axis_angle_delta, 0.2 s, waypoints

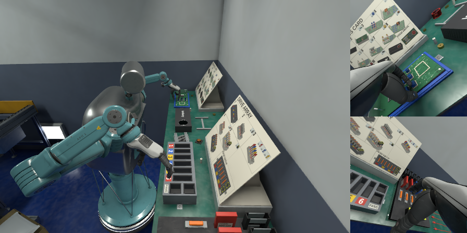R 339 -420 241, 0 0 -100, 94 -35 0, 96, tips 15 -12 123, 21 106 124, 4 106 125. L 374 570 45, 0 0 -100, -100 -5 0, 9, tips 15 -29 125, 15 -64 125, 6 -43 74. Base. Camera 440 -841 701, -5 86 -52, 100 4 -3

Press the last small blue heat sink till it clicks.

right position: 0.1 0.1 0.0; rotation: 0.96 0.28 -0.05 0.1; thumb: 0.0 0.0 0.0; index: 0.0 0.0 0.0
left position: -0.1 0.0 -1.5; rotation: -0.22 0.98 -0.03 0.5; gripper: 1.0; thumb: 0.0 0.0 0.0; index: 0.0 -0.1 0.1; middle: 0.0 0.0 0.0
base: 0.0 0.1 0.0
